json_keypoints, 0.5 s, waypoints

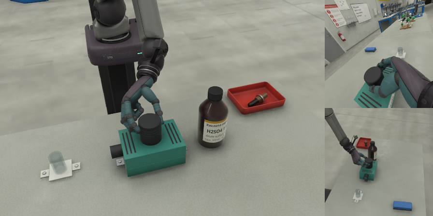R 565 18 110, 79 17 -59, 21 -98 1, 49, tips 20 12 125, 26 77 125, 9 76 125, -10 43 56, -22 42 51. Camera 1085 -68 587, -76 19 -63, 26 96 -3
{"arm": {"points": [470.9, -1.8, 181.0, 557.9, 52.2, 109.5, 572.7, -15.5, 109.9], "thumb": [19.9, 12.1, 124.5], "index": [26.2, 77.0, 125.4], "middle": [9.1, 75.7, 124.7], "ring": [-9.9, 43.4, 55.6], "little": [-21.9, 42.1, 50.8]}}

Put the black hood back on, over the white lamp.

{"arm": {"points": [470.7, -1.6, 179.1, 559.7, 45.1, 108.1, 571.4, -8.1, 108.6], "thumb": [22.7, 71.1, 97.5], "index": [20.7, 44.2, 115.1], "middle": [5.3, 45.4, 111.9], "ring": [-10.0, 43.7, 55.5], "little": [-21.5, 42.1, 50.7]}}
